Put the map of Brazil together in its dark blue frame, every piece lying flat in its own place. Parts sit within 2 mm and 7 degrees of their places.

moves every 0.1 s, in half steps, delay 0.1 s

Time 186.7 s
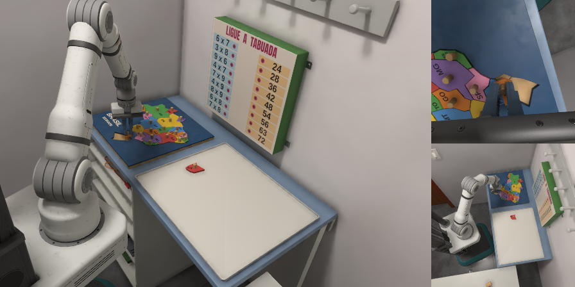C535 R435694537500600501405500468010e430566474

R500518500
R500512500
R500508500
R500506500
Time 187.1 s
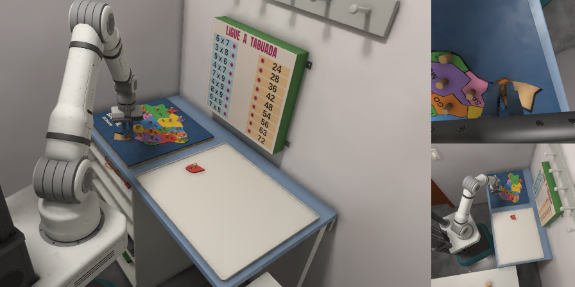C535 R435698537500600501405500468010e430568477

hold
hold
R500500500500500500510
R500500500500500500509
hold
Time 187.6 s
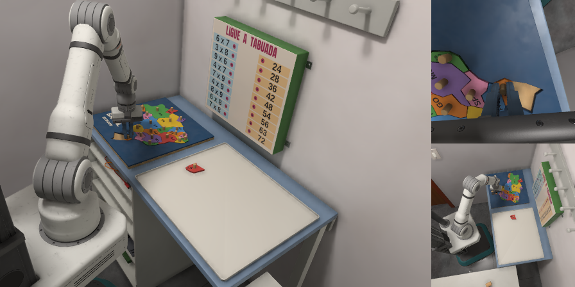C535 R435698538500600501405500468013e430569477

hold
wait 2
R501494498
R501486498
R501474498
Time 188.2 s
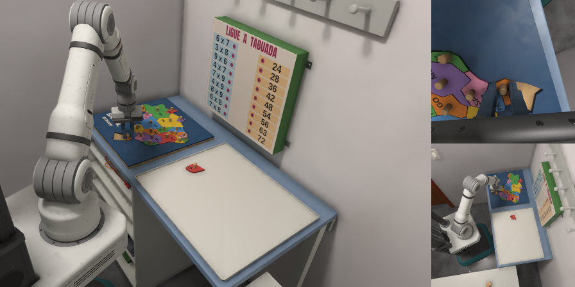C535 R435698538500600501405500468019e430569477

R505466498
R522460489
R543462476500500500511
R569470460
